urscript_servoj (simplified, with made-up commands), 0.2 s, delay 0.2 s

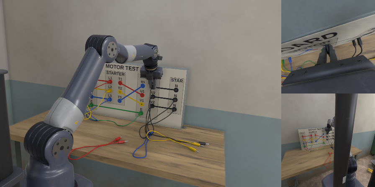R joints 14 44 44 8 64 -16, 720 -140 235, 48 0 -88, 0 -100 0, 12. Torso joints 392. Base. Camera -460 -458 503, 92 30 -25, 32 -94 5
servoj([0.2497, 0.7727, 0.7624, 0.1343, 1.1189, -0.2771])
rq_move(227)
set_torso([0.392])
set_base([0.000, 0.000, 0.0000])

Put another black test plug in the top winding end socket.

servoj([0.2508, 0.7637, 0.7700, 0.1347, 1.1118, -0.2799])
rq_move(194)
set_base([0.000, 0.000, -0.0003])
